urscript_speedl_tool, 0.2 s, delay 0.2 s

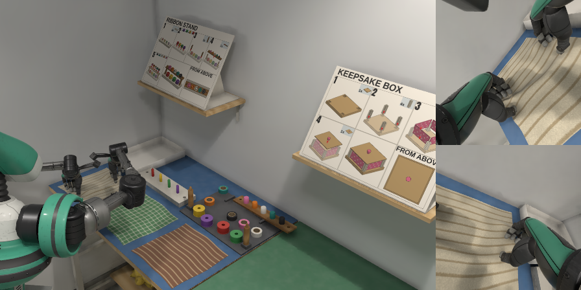R -454 1148 1833, -1 100 -1, -34 0 94, 35, tips 15 23 125, 21 69 126, 3 76 126, -12 71 122, -28 74 110. L -587 1150 1719, 0 100 0, 34 0 -94, 28, tips 15 -25 124, 21 -68 125, 4 -69 125, -12 -69 122, -28 -71 109. Base. Camera 1165, 0 47 88, 100 -1 0

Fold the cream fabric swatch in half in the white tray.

speedl(in_tool([0.001, -0.016, -0.001, -0.04, -0.01, 0.00]), a=5) # right
rq_move(221) # right
set_thumb([0.008, 0.089, -0.028]) # right
set_index([-0.003, -0.050, -0.015]) # right
set_middle([-0.002, -0.039, -0.007]) # right
set_ring([0.000, -0.005, 0.000]) # right
set_little([0.000, -0.013, 0.000]) # right
speedl(in_tool([0.000, 0.000, 0.000, 0.00, 0.00, 0.00]), a=5) # left
rq_move(179) # left
set_thumb([0.000, 0.000, 0.000]) # left
set_index([0.000, 0.000, 0.000]) # left
set_middle([0.000, 0.000, 0.000]) # left
set_ring([0.000, 0.000, 0.000]) # left
set_little([0.000, 0.000, 0.000]) # left
set_base([0.000, 0.000, 0.00])
